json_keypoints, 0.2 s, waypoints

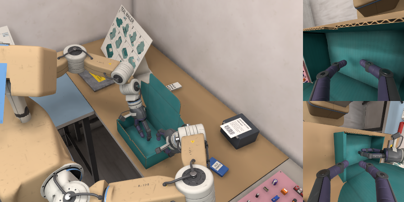R 445 -131 108, 5 61 -79, 7 78 62, 24, tips 0 -20 146, 0 21 147. L 457 -11 28, -1 -47 -88, 5 88 -47, 32, tips 0 24 145, 0 -25 147. Base. Camera -59 -659 1019, 47 56 -68, 78 -62 3
{"right": {"points": [438.4, -205.2, 202.4, 443.3, -148.8, 94.3, 446.5, -114.2, 121.5], "thumb": [0.0, -20.1, 145.9], "index": [0.0, 20.6, 146.9]}, "left": {"points": [458.7, 45.3, 134.0, 458.5, 12.3, 15.7, 455.8, -33.5, 39.9], "thumb": [0.0, 23.7, 145.0], "index": [0.0, -24.8, 146.8]}, "base": [0.0, 0.0, 0.000]}

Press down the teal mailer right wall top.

{"right": {"points": [438.9, -214.6, 196.7, 445.2, -140.6, 100.0, 447.9, -111.2, 132.7], "thumb": [0.0, -20.6, 146.0], "index": [0.0, 20.4, 146.7]}, "left": {"points": [457.9, 45.0, 125.3, 457.7, 19.2, 3.2, 454.2, -41.7, 35.6], "thumb": [0.0, 40.9, 148.1], "index": [0.0, -24.8, 146.7]}, "base": [-0.1, 0.0, 0.000]}
